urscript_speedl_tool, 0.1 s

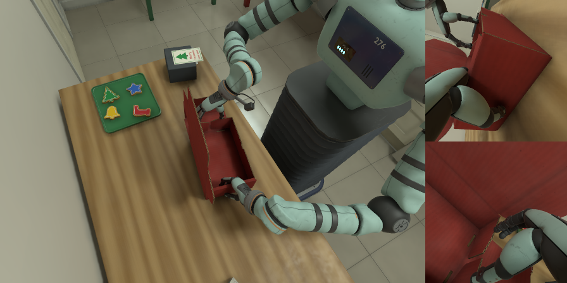R 24 678 461, 0 100 -1, -98 0 -21, 66, tips 11 1 105, 17 80 106, 3 78 105. L 79 736 225, -45 89 1, 38 19 -90, 4, tips 11 -37 102, 18 -52 105, 3 -56 105. Base. Camera 759, 4 87 48, 100 -5 0

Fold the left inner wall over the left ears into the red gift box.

speedl(in_tool([0.000, 0.000, 0.000, 0.00, 0.00, 0.00]), a=5) # right
rq_move(49) # right
set_thumb([0.003, -0.013, -0.001]) # right
set_index([0.010, 0.010, -0.002]) # right
set_middle([0.000, 0.000, 0.000]) # right
speedl(in_tool([0.004, 0.003, 0.010, -0.03, 0.03, 0.07]), a=5) # left
rq_move(255) # left
set_thumb([0.005, 0.011, 0.016]) # left
set_index([-0.003, 0.009, -0.006]) # left
set_middle([0.000, 0.000, 0.000]) # left
set_base([0.000, 0.000, 0.00])
